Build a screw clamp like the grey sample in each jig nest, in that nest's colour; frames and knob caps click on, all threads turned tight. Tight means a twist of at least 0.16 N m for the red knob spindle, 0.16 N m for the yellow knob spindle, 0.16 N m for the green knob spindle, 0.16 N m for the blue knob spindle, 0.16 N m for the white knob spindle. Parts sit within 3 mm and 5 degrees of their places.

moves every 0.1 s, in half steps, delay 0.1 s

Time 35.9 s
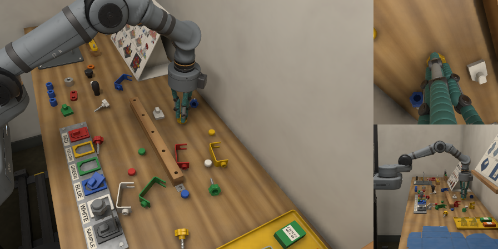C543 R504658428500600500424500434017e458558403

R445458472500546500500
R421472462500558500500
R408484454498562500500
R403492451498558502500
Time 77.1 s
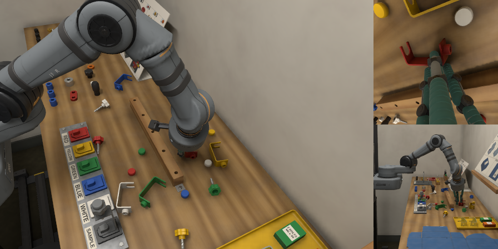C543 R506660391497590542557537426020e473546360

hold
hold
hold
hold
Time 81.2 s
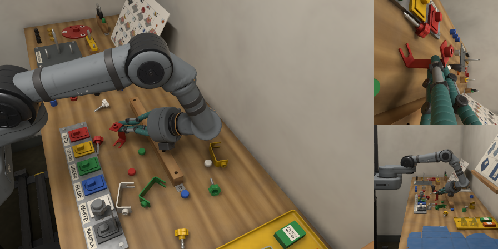C543 R457651404417542535447422468007e485572372

R500500500
hold
hold
hold
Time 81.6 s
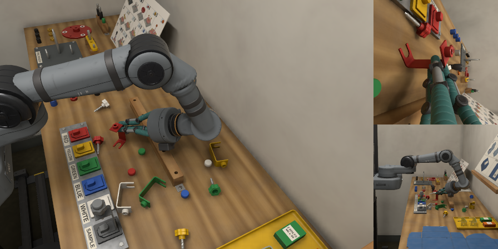C543 R457652404417542535447422468007e485572372

hold
hold
R500500500500500500514
hold
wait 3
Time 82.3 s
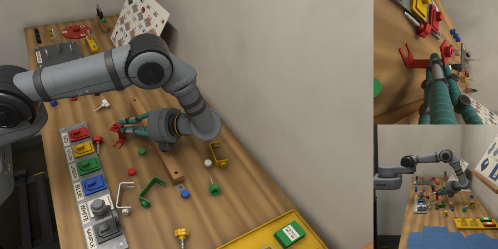C543 R457652404417542535447422468022e485572372

R511494494
R530484487500500498529
R534472484511490482500
R522466486530476459500
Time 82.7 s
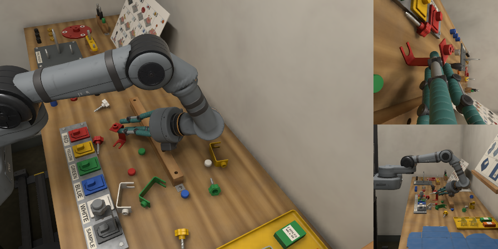C543 R460650403417543535446422469021e486572370

R507466493541462443500
R497468494544452436500
R493474495540444435500
R491478495536438435500
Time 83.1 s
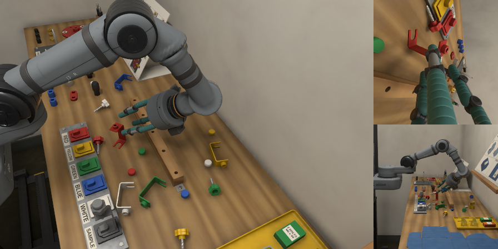C543 R462642401432567529436465432050e471545372

R488482498531432438500
R486484498525430441500
R485484496519426444500
R485484494514422447500
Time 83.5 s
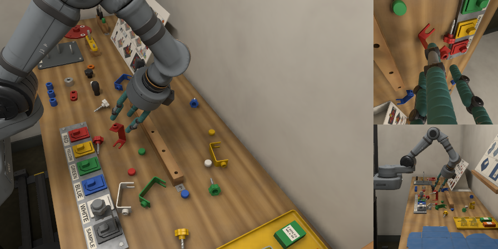C543 R460639400454587520466504406050e455532375

R483486497508418448500
R481486497500418451500
R479490497495424458500
R479494497492432465500
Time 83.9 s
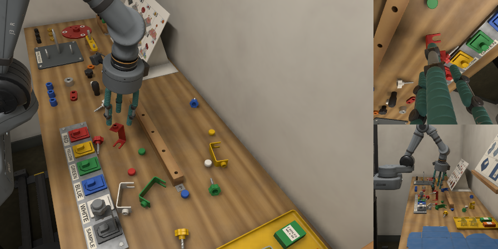C543 R456636399484598507529512405050e431520378

R484504499492454477500
R488516500
R494518499
hold
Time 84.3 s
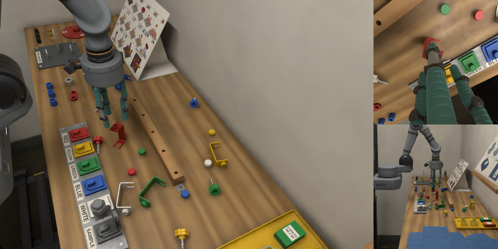C543 R452636399501600500561500420050e419518379

hold
hold
R502502502
R504508501
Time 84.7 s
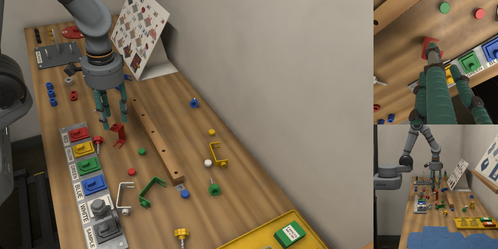C543 R452637399500600500560500420050e419518380

R502516502500500500478
R500524502
R500528502
R500522500
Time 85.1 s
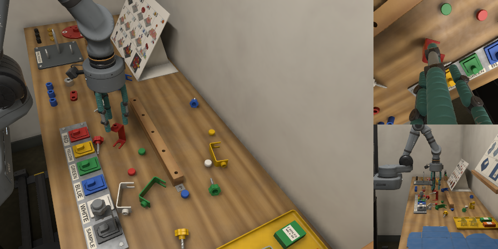C543 R453641399500600500560500420046e422519382

R500510500502500500461
R500502500
hold
hold
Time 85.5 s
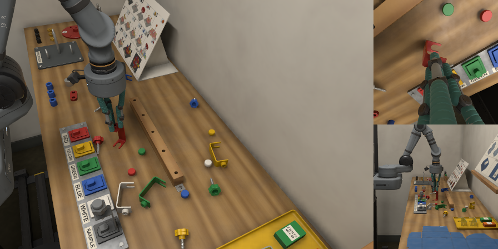C543 R453644399500600500560500420017e425520383

hold
hold
R500496500
R498482500500502500500
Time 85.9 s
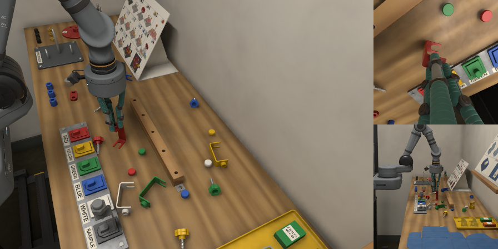C543 R453644399500600500560500420016e425520383

R494464501500508500500
R472452504500526500500
R447448509498546500500
R423456514498556500500e403488491
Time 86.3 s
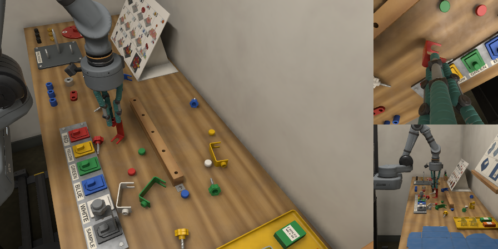C543 R451637400500600501553501415016e417518380

R413466516500558500500e398492498
R408474517500556500500e397496500
R408482517498550500500e405498501
R417498515498534500500e430502505
